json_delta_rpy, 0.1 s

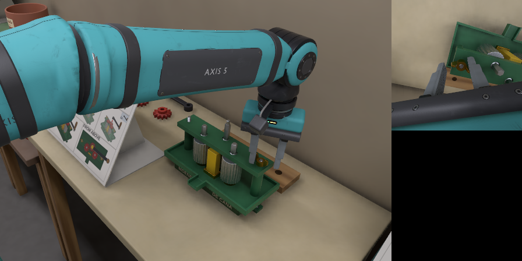R 543 19 145, 0 0 -100, -58 81 0, 40. Base. Camera 88 -318 591, 51 64 -57, 80 -60 4

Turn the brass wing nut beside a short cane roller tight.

{"arm": {"position": {"x": 7.0, "y": -3.4, "z": -0.1}}}
